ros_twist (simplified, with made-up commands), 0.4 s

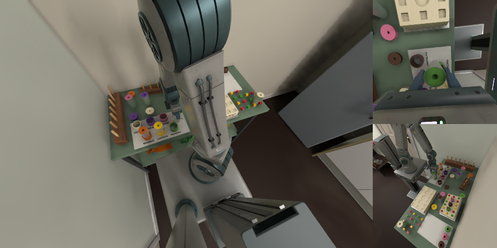R 374 42 143, -1 -7 -100, -100 2 1, 50. Base. Camera -15 127 733, 45 -17 -88, -35 -94 0

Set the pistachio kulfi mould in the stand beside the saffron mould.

twist: {linear: {x: -0.030, y: 0.056, z: -0.020}, angular: {x: 0.00, y: 0.00, z: 0.00}}
gripper: {position: 0.040}
cmd_vel: {linear: {x: 0.000, y: 0.000}, angular: {z: 0.000}}
